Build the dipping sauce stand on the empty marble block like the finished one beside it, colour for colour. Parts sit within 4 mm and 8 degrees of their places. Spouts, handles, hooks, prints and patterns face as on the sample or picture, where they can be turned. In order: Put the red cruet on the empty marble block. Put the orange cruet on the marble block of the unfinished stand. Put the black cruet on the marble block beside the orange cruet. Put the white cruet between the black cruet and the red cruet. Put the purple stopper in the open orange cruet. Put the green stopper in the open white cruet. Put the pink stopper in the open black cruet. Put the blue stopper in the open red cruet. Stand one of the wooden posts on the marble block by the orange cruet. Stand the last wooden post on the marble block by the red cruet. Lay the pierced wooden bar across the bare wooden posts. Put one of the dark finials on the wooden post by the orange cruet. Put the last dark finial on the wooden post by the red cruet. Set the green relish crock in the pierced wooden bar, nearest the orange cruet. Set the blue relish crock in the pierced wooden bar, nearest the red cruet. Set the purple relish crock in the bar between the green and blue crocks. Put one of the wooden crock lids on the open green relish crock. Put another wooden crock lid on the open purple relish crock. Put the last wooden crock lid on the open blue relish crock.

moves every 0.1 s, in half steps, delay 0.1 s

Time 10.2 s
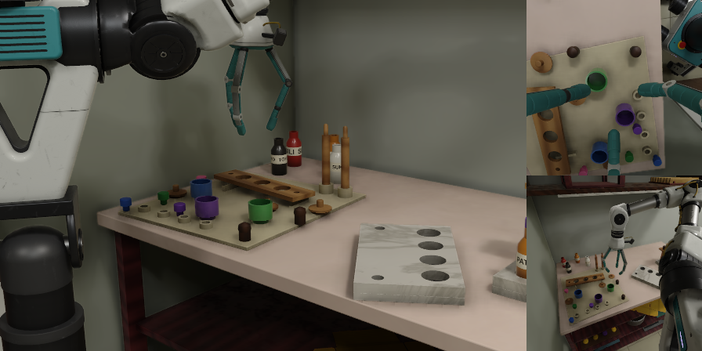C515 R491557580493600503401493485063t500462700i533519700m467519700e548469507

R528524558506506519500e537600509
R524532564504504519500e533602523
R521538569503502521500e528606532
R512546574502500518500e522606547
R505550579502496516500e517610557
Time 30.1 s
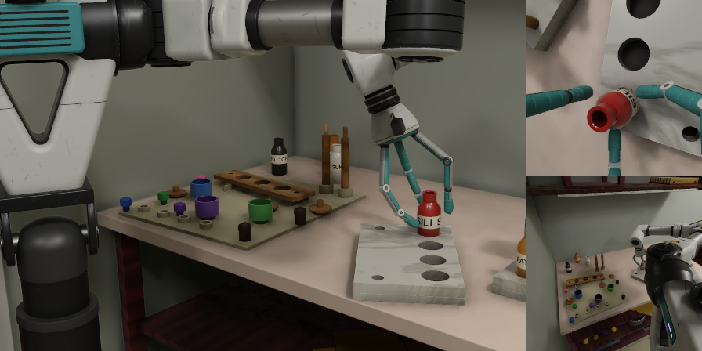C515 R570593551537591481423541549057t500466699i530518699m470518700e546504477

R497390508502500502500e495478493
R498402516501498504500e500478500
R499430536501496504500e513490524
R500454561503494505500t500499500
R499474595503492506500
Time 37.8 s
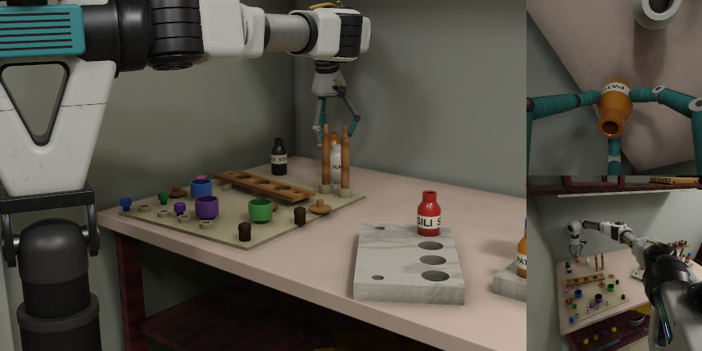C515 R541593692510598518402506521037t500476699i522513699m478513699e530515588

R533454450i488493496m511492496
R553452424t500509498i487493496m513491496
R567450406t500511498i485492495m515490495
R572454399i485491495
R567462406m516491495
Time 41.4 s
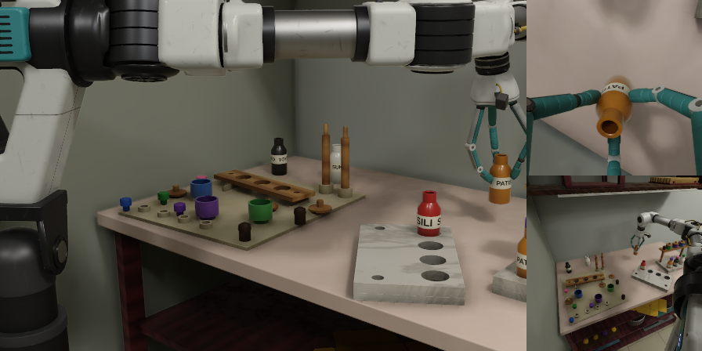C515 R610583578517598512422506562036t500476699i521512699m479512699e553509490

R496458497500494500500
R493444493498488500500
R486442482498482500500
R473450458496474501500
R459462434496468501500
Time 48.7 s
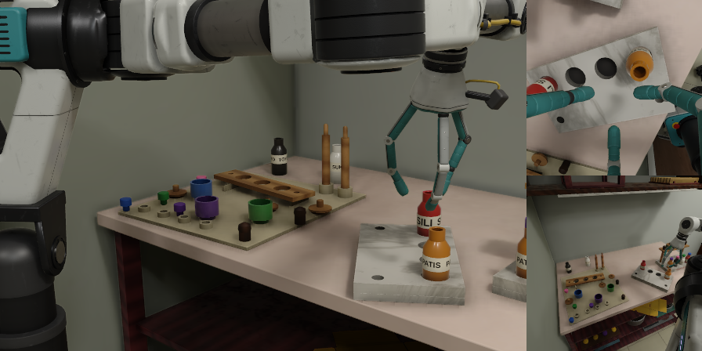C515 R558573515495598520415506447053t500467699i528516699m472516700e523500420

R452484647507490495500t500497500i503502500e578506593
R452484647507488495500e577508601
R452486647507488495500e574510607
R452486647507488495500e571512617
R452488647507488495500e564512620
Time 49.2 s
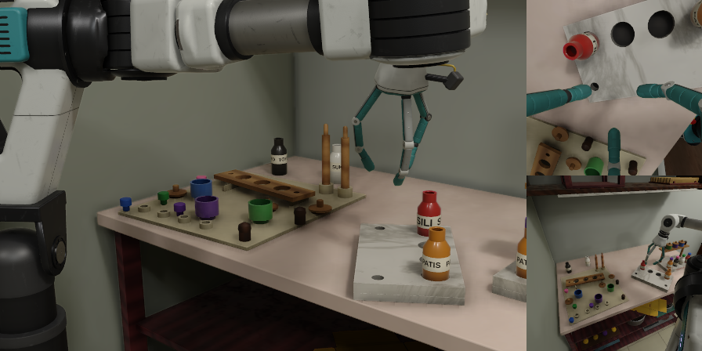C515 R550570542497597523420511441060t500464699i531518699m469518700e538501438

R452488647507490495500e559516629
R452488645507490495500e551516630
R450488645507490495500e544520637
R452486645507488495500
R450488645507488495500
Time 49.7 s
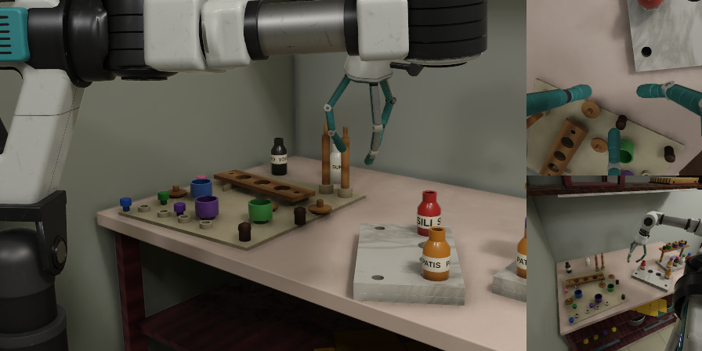C515 R540568574498596526425516436060t500464699i531518699m469518700e551505470

R452488645507488495500
R452488645507490493500
R452488643507490493500
R450490643507490493500
R450490645507488493500
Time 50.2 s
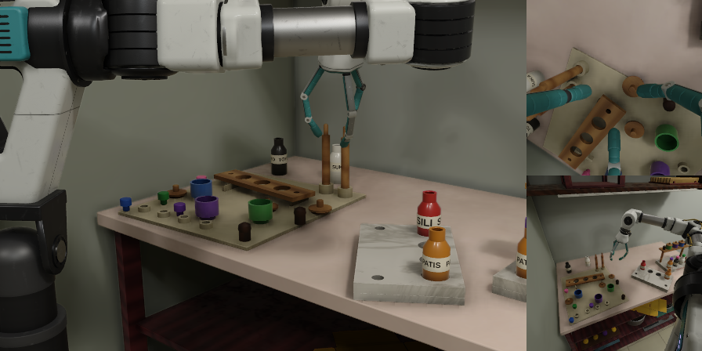C515 R532566603499595530431521431060t500464699i531518699m469518700e552509499

R450490645507488493500e476510636
R452490643507488493500
R452490643507490493500
R452492643507490493500
R450494643507490493500
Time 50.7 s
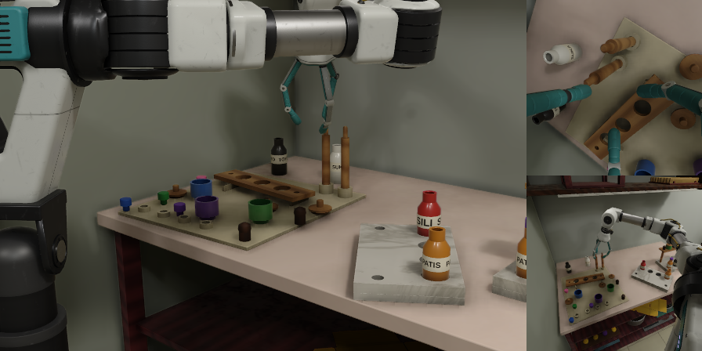C515 R523565632501594533438526426060t500464699i531518699m469518700e546511526

R452496643507490493500
R450496643507490493500
R452498643507490493500
R452502643507490493500
R453506641507490491500
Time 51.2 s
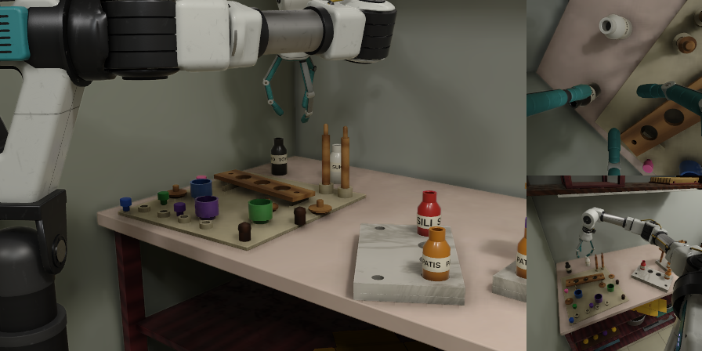C515 R514565661502593536444531423060t500464699i531518699m469518700e531511551

R453512635507490491500
R457520621507490493500
R468540590
R480556558505496497500
R490568527
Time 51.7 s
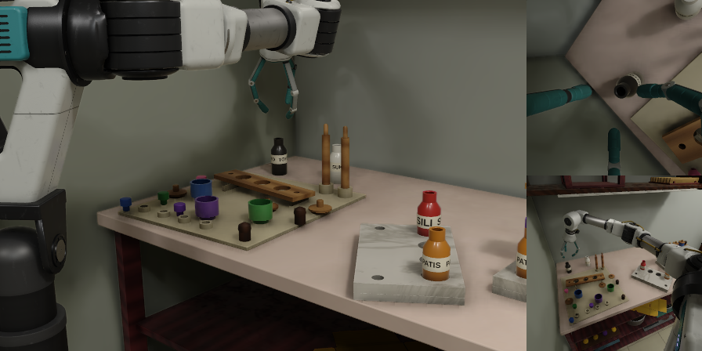C515 R506569685503592539451535421060t500464699i531518699m469518700e512511568

R497566510
R498546500
hold
hold
hold
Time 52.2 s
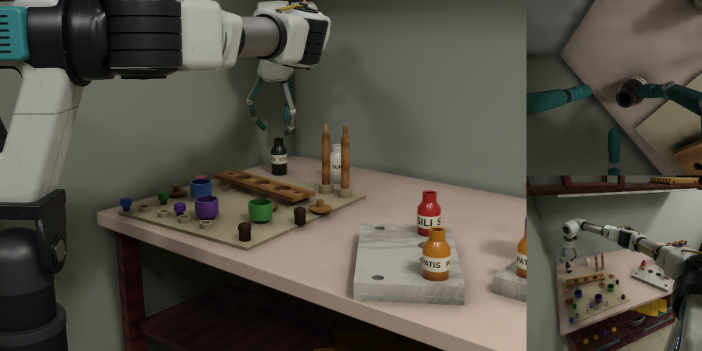C515 R505579688503592540451537421060t500464699i531518699m469518700e511515569

hold
R498498498
R498500498
R497508495
R497522495
R497542494
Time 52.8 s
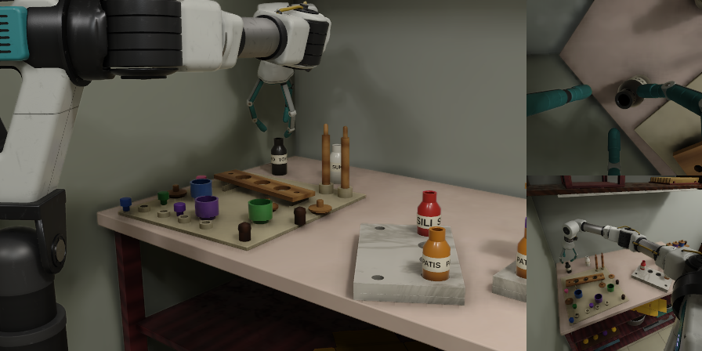C515 R505580688503591540451537421060t500464699i531518699m469518700e511516569

R497558494
R497570495
R496572497
R496564497
R496548497
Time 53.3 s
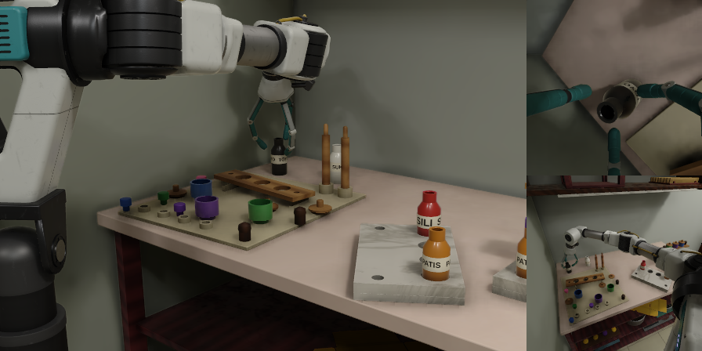C515 R505592687503591540451537421060t500464699i531518699m469518700e511521568

R497528495
hold
hold
R498498498t500503500i498499500m503499500
Rt500505500i496498500m505497500
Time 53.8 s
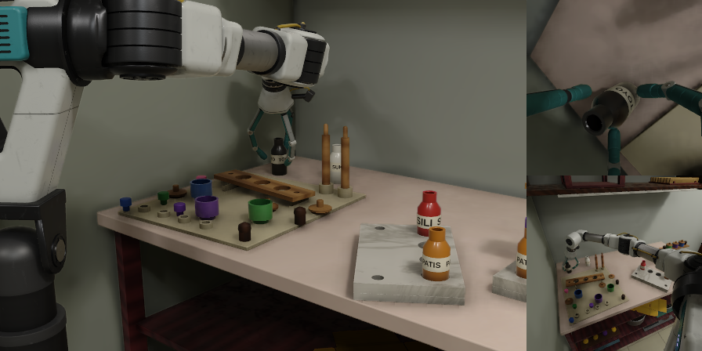C515 R505598687504591540451537421059t500464699i531518699m469518700e510524568

Rt500505500
Rt500505500i496498500m505497500
Rt500505500i496497500m505497500
Rt500505500i496497500m505497500
Rt500505500i496498500m505497500
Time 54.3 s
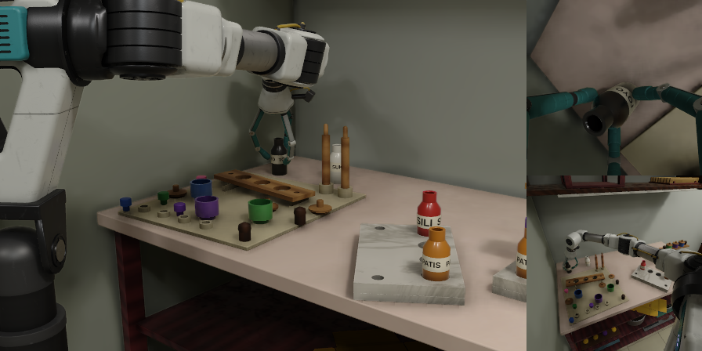C515 R505598687503591540451537421043t500472700i525514699m477513700e510524568

Rt500501500i496498500m501500500
Rt500499500i496498500
Rt500504499i496498499m506496498
Rt500510497i492495497m512493496
Rt500511497i491495497m513492496
Ri490494497
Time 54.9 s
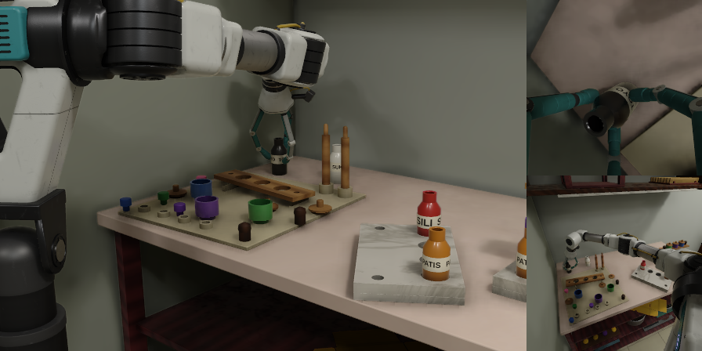C515 R505598687503591540451537421038t500475699i522513699m479513699e510524568

hold
Ri489494497m512492496
Rm513491496
hold
Rt500510498
Ri488494497
Rm514491496
Ri487494496
R497498495t500511497i487493496m514490495
R497498494m515490495
hold
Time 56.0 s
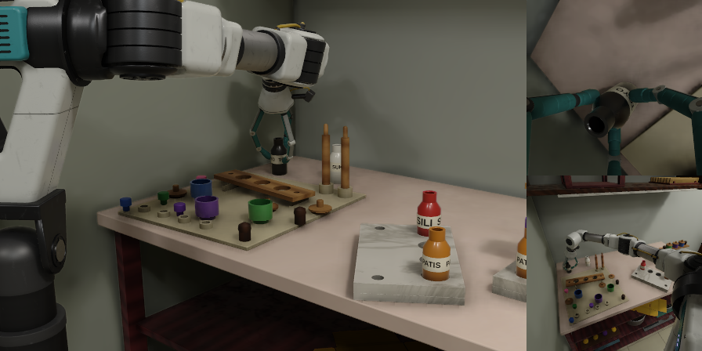C515 R505598687503591540451537421038t500475699i522513699m478512699e510524568

Ri487493496m516490495
Rt500512497i486493496
R497496495i486492496
Rm517489494
hold
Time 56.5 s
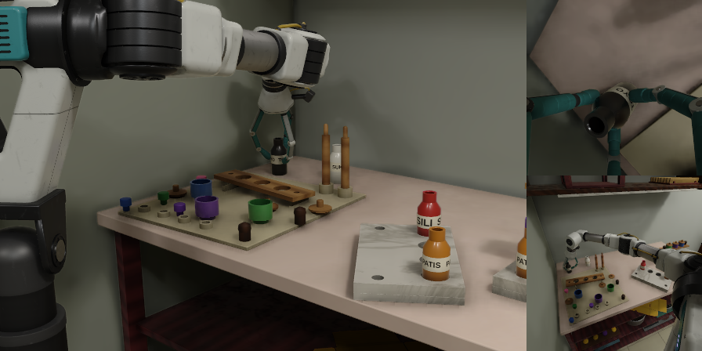C515 R505598687503591540451537421037t500475699i522512699m479512699e511524568

R498488498
R498466498500502500500
R499440496500504500500
R497416492500508500500
R499408478498512502500
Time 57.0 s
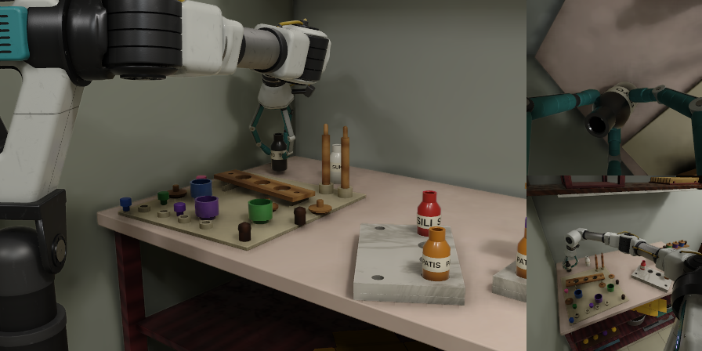C515 R506591686504591540450537422037t500475699i522512699m479512699e512521568

R502418452498516502500
R510436423495520503500
R515454391495524503500e582480432
R520464369493528505500e590480413
R520474355493530505500i485493495
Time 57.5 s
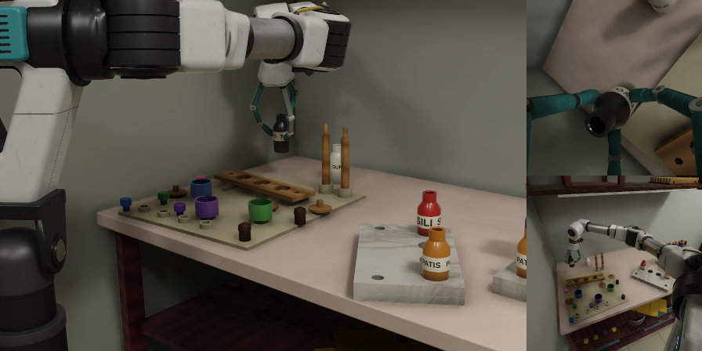C515 R508579672508592538439534429037t500475699i522512699m479512699e524515558

R520484349491532505500
R519490347491534505500
R520492349494534503500
R520494349494534503500
R522494350494534503500
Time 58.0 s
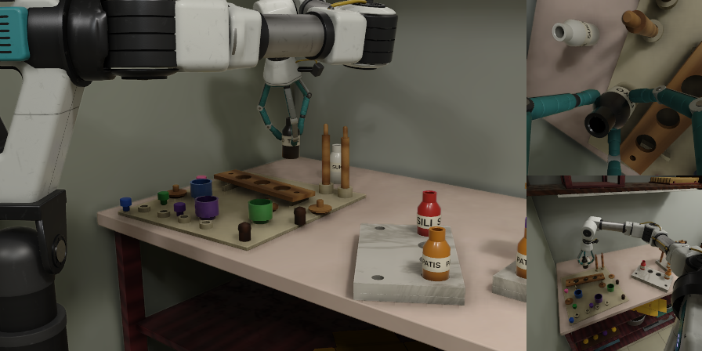C515 R513578646513594532425530441037t500475699i522513699m479512699e537514542

R524496350494534503500
R526498350494534503500
R530498351494534501500
R534496353496534501500
R538496354496534499500
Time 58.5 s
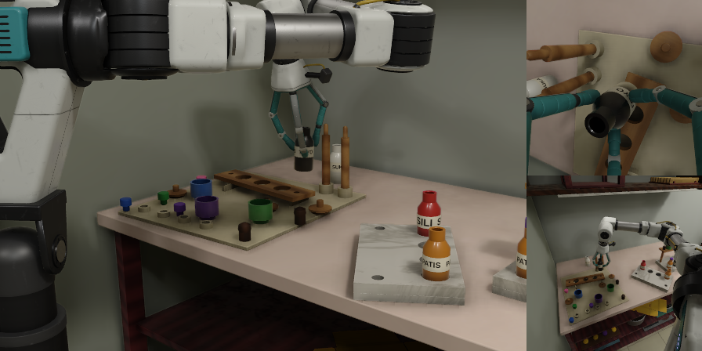C515 R519578616518595526413528459037t500475699i522513699m479512699e547512521

R542496356496534499500
R544496357496534499500
R548496357496534499500
R549496359498534500500
R553496360498534500500
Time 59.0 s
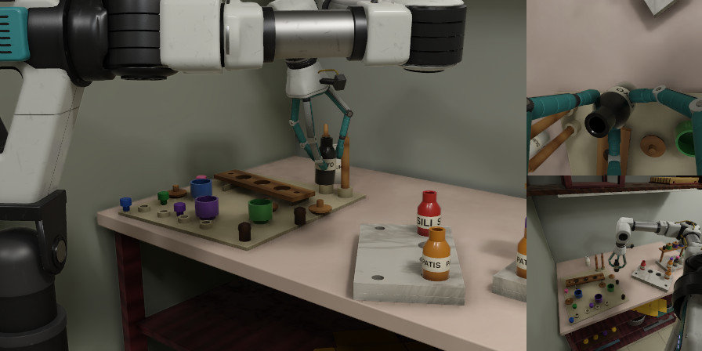C515 R529578585524595519406527482037t500475699i522513699m479512699e553509493

R557496362498534498500
R559496363498534498500e483482356
R563498365498534498500
R565498365498534498500
R567498366501534496500
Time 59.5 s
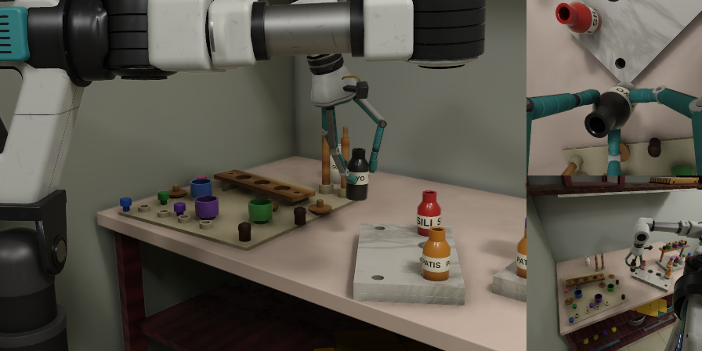C515 R541577561528595514404528501037t500475699i522513699m479512699e551505471

R567498366501534496500
R567500366501532494500
R566504368501532494500e433482372
R566508368501534494500e428486377
R561516377501532494500e431492396
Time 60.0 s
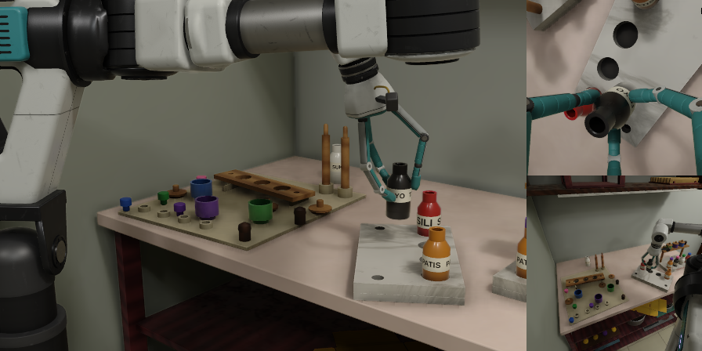C515 R556578533534594507408531525037t500475699i522513699m479512699e538501439

R552526396501528494500
R536538426501522496500
R520550458501514496500
R508550483500508498500
R501536496500504498500
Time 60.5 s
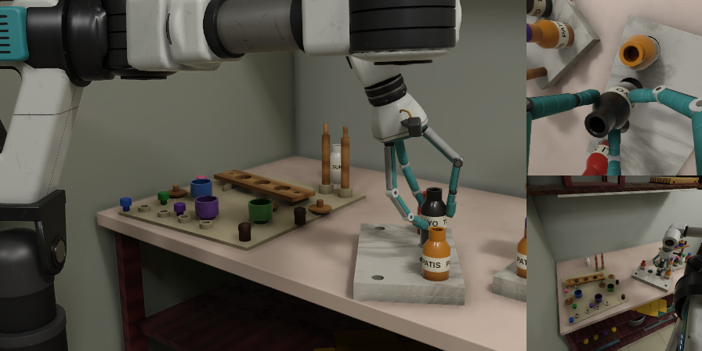C515 R564585518537593503414533538037t500475699i522513699m479512699e531500429

hold
Rt499511497i486491495
hold
hold
hold
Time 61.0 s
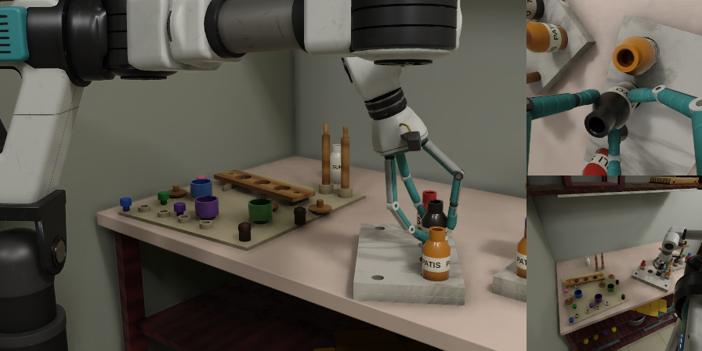C515 R564589518537593503414534539037t500475699i522512699m479512699e531500429

hold
R497496504
hold
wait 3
R497500504500502502500
R497504506499504504500t499511497i486493495
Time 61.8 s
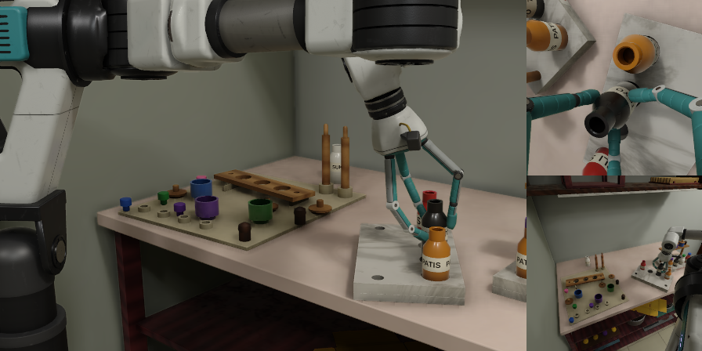C515 R564589518537593503414534539037t500475699i522512699m479512699e532500430

R497508506
R497510504
R498510502
R498510500
R498512500
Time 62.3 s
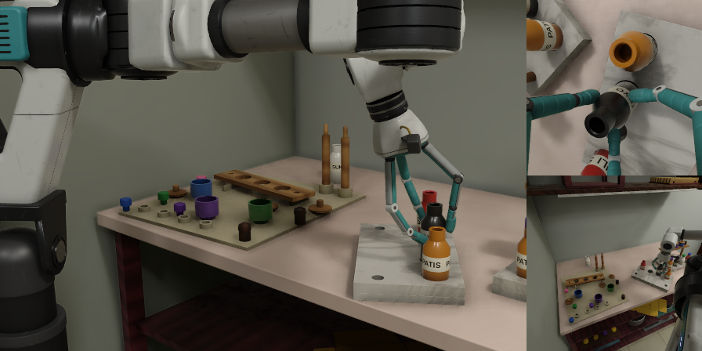C515 R564591519536593502414532540037t500475699i522513699m479512699e533500431

R498514500e502512502
R498518502e504508503
R498518502e504508503
hold
hold
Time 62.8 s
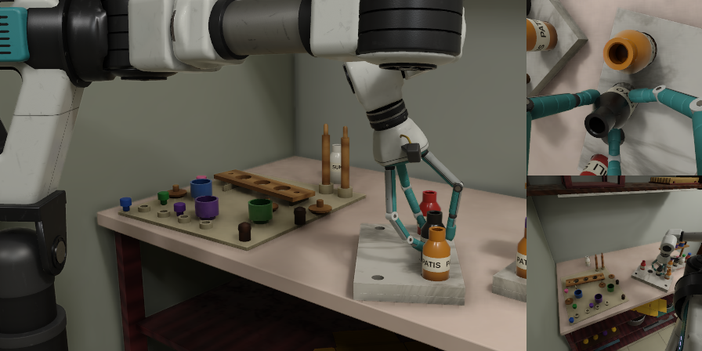C515 R564594519536593502414532540037t500475699i522513699m479512699e534502432

R496500499
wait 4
Rt500506499i493496498m508494498
Rt500501500i500500501m500500501
Rt500499500i501500500m499500500
Rt500498500i501501500m499501500
Ri502501499m499501499
Rt500498500m498501500
Rt500494500i505503500m494503500
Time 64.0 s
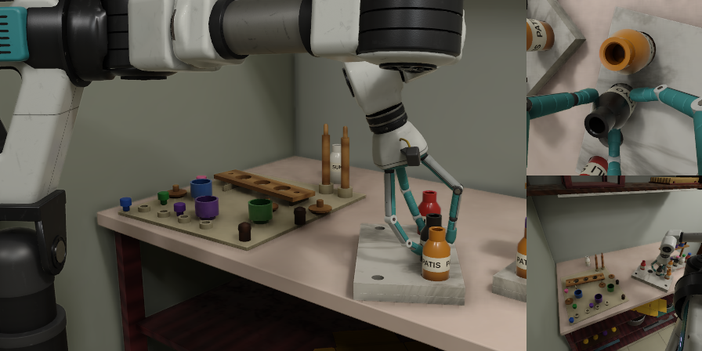C515 R564595519536593502414532540042t500472699i524514699m476514699e534502432

R498498500m494503500
Ri504502501
hold
R498486500t500499501
R498466500
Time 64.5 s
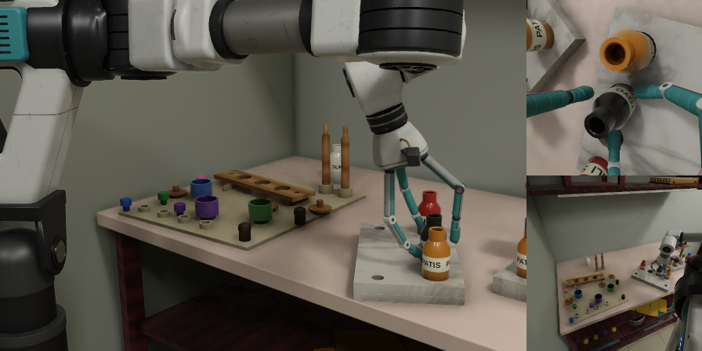C515 R564595519536593502414532540055t500466699i529517699m470517699e534502432

R498434500
R498400502e486494482
R497388506500498500500
R494396515500494502500
R491418535499492504500
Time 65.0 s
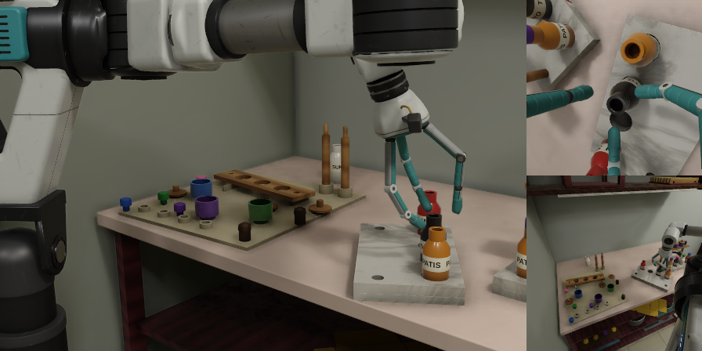C515 R564580519536593502414532540056t500466700i529517699m470517699e532500430

R489442563499490504500
R485456593499488504500e556510580
R480464620501484504500e566516606
R477466638501482504500i501501500e570518625
R474468646501482506500e567518632
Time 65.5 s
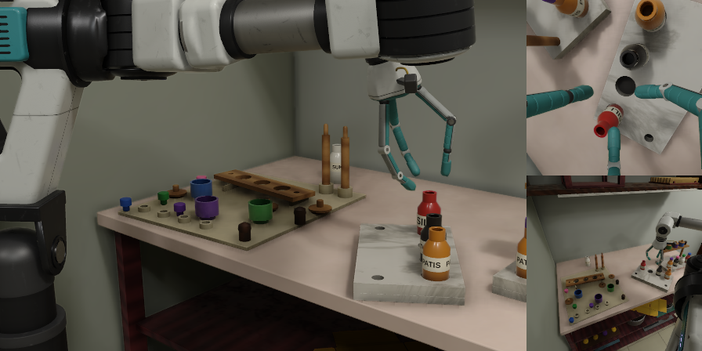C515 R562570534533594505410529533056t500466700i529517699m470517699e538501439

R474472648501482506500e560520641
R474472650501482506500
R474472650501482504500
R474472650501480504500
R472474648503480505500
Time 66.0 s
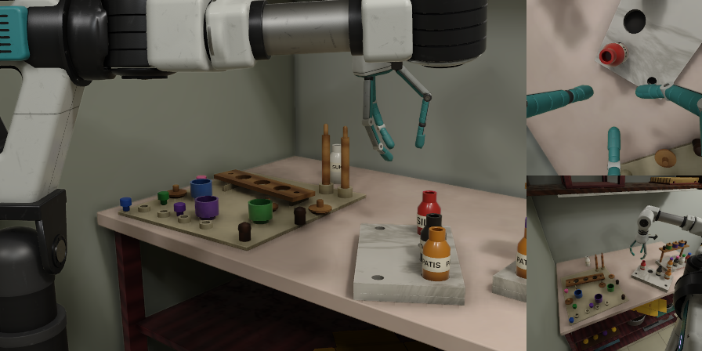C515 R557565563528596509406525522056t500466700i530517699m470517699e550504467

R472474648503480505500
R472474648503482505500
R474474648504482503500
R474476648504482503500
R474478646504480503500
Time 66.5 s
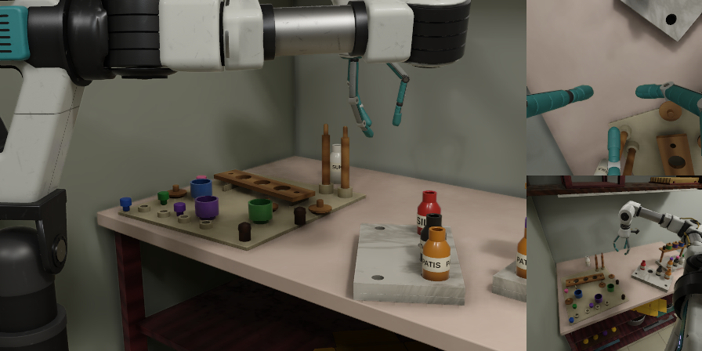C515 R552560593523597513403522510056t500466700i530518699m470517699e553507496

R474478646504480503500
R474480648504480503500
R474482648504482503500e458494630
R472486648506482503500
R474488648506482503500
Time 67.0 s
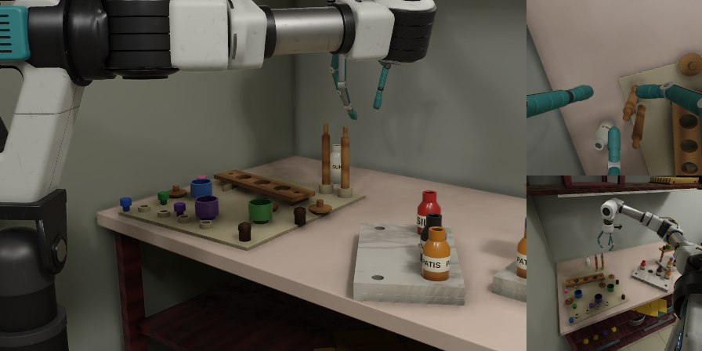C515 R547557626518597517402519496056t500466700i530518699m470517699e545508527

R474492648506482503500
R474500648506480503500
R474512646506480501500
R477528628506482501500
R483544599506484501500
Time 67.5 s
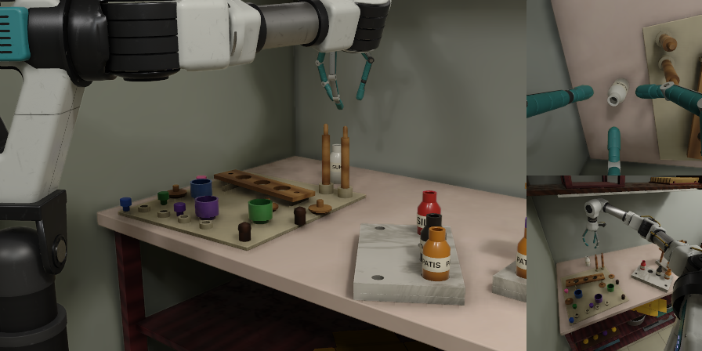C515 R542558652513597521402516485056t500466700i530518699m470517699e534507547

R487564563506486501500
R494584529506488501500
R499592510506488501500
R500586500504490501500
R498566498504492501500
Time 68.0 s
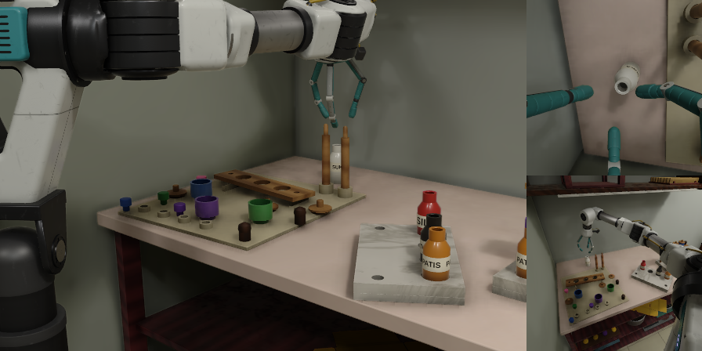C515 R540574664510596525404516476056t500466700i530518699m470517699e526513556

hold
R497516495
R496502497
hold
hold
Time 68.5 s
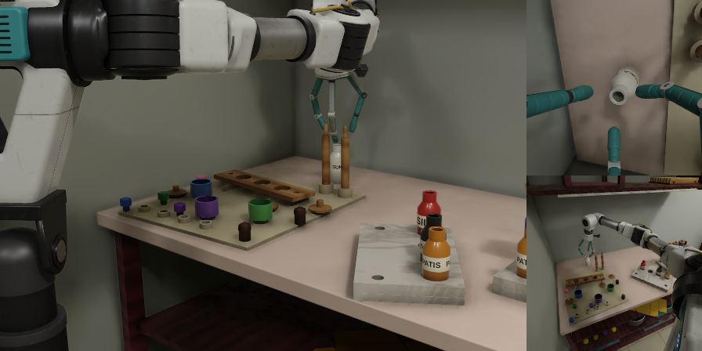C515 R540579664509596526405516474056t500466700i530518699m470517699e527516555

hold
hold
R497496495
R497494494
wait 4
R496500497500506502500
R496504499499512504500
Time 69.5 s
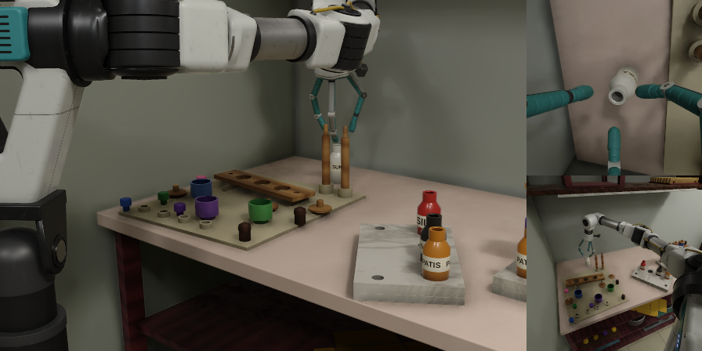C515 R540579663509596526405516474056t500466700i530518699m470517699e527516554

R496510501499524506500
R495516505499532508500
R497518506499538510500
R497520506498542512500
R499520504498542512500
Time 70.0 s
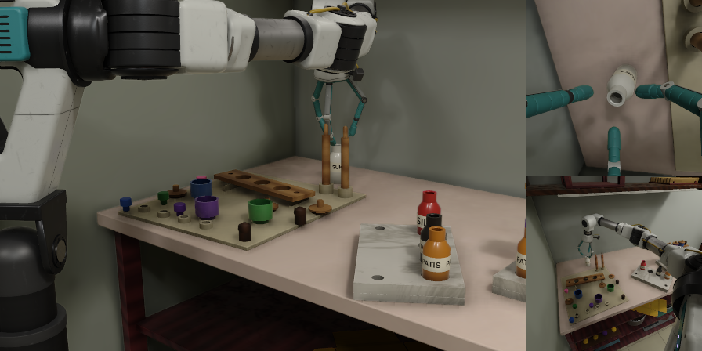C515 R540581664509597524401512489056t500466700i530518699m470517699e525516557

R498522502498544512500
R498522500499542510500
R496524497499538510500
R496536497499528506500
R499548496
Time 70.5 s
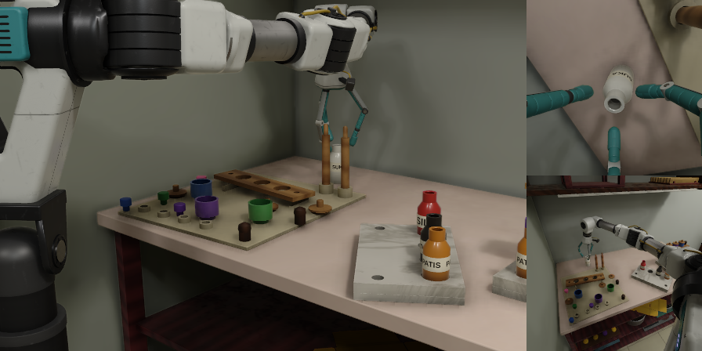C515 R540587665507598520402503519056t500466700i530518699m470517699e521518561

R499552496
R496546497500502500500
R496530497
hold
hold
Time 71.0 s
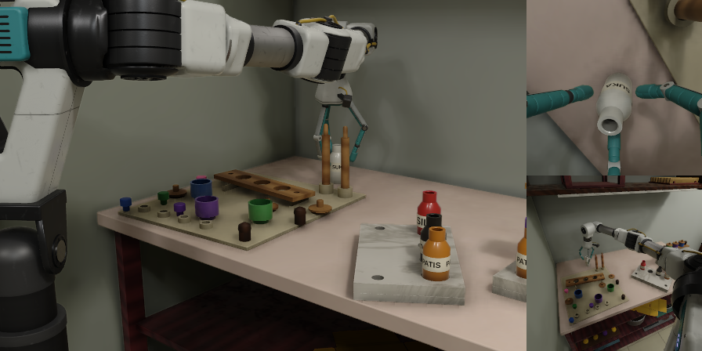C515 R540595665507598519403502524056t500466700i530518699m470517699e520521561

Rt500504499i498499500m503499500
Rt500506499i496498500m504498500
Rm504498500
Rt500504500i496497500m504497500
Rt500504500i496497500m504497500
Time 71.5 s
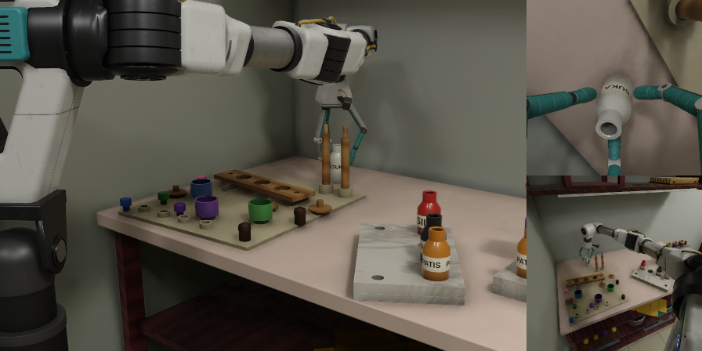C515 R540596665507598520403502524047t500471699i527516699m474515699e520522561

Rt500504500i496497500m504498500
Rt500504500i496498500m504498500
Rt500499500i496498500m501500500
Rt500501500i498499499m503498499
Rt500506498i492496497m509495497
Rt500511497i487493496m515492496
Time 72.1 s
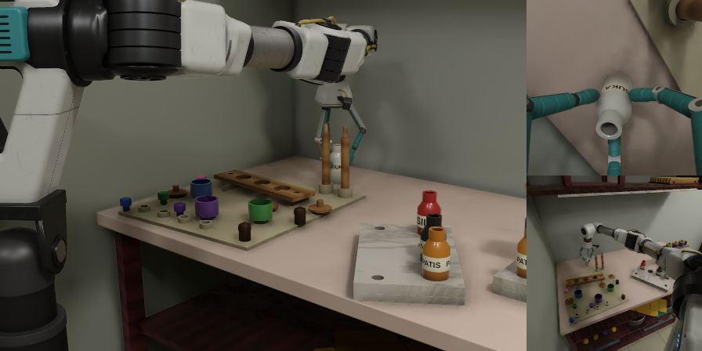C515 R540596665507598520403502524039t500474699i522513699m477513700e520522561

Rt500511497i486492496m514492496
hold
hold
R497476495500498500500
R497452495500494500500
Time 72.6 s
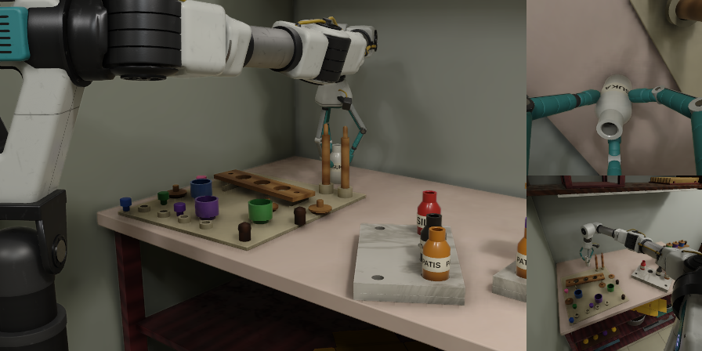C515 R540596665507598519403502524036t500476699i521512699m479513699e520521561

R498416498498488500500
R499390494498480500500
R502380484496476499500
R509382467498474500500t500511497i485491495m515491495
R525398437498472500500
